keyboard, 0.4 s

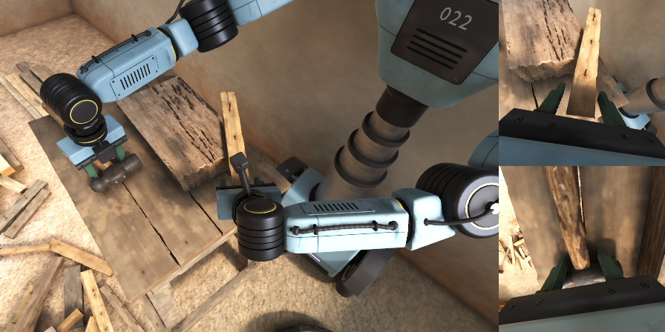R -267 558 383, -2 100 5, 66 -3 75, 56. L 32 517 330, -11 64 76, 99 0 14, 62. Camera 1314, 8 80 59, 100 -10 0

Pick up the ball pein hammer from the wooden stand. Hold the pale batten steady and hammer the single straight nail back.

R> f1 x40 L> f1 w1 x40
